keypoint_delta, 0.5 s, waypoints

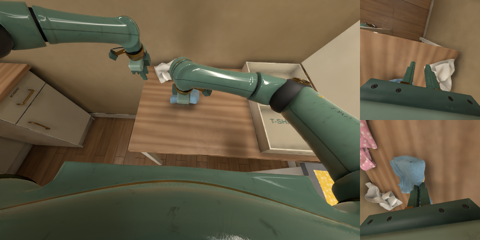R 18 452 338, 2 95 30, -6 30 -95, 4. L -167 421 453, 1 98 17, 5 -17 98, 26. Base. Head 3 64. Camera 531, 0 90 44, 100 0 0

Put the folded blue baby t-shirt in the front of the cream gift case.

R511401565498515450497505457 L500500500
